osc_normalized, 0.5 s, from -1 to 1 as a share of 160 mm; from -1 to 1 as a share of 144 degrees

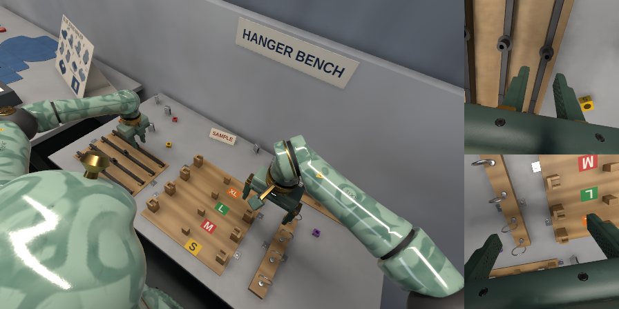R 459 -118 250, 0 0 -100, 0 100 0, 110. L 506 455 61, 0 0 -100, 100 0 0, 32. Base. Camera 164 -121 751, 59 26 -76, 54 -83 14

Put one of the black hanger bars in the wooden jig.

[0.000, 0.000, 0.000, 0.000, 0.000, 0.000, -1.00, 0.008, -0.001, -0.252, 0.000, 0.000, 0.000, 0.41, 0.000, 0.000, 0.000]
